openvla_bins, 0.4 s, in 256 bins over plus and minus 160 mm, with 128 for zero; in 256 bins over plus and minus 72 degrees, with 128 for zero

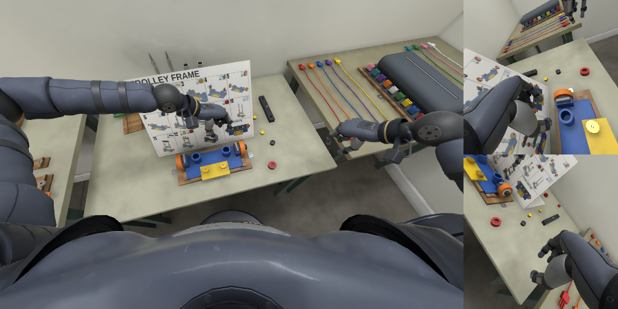R 349 -27 538, 0 45 89, -64 -68 35, 17, tips 15 25 124, 15 69 125, 7 44 74, -10 40 66, -22 39 59. L -36 -81 580, 18 56 81, -84 52 -17, 22, tips 15 -21 124, 15 -73 125, 6 -44 75, -10 -41 66, -21 -39 59. Base. Head 0 63. Camera 611, 0 -45 -89

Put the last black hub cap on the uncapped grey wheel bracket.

128 128 128 128 128 128 44 128 128 128 128 128 128 128 128 128 128 128 128 128 128 128 162 119 135 149 135 144 60 128 128 128 128 128 128 128 128 128 128 128 128 128 128 128 128 128 128 128 128
